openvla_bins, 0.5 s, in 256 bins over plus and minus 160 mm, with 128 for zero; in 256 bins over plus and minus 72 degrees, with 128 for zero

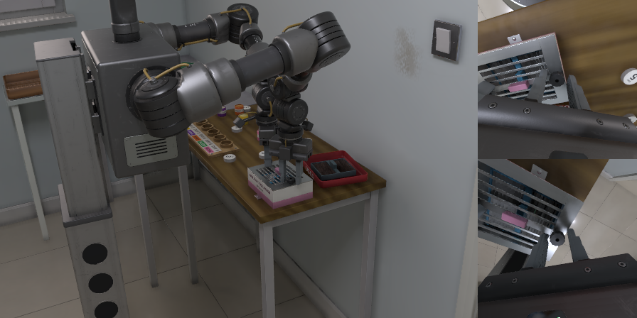R 147 55 1573, 5 90 43, 89 15 -42, 35. L 89 2 1690, 5 90 43, 4 -44 90, 35. Base. Camera 1592, -5 -90 -43

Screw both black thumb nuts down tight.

128 128 128 128 127 127 48 128 128 128 128 127 127 48 128 128 128
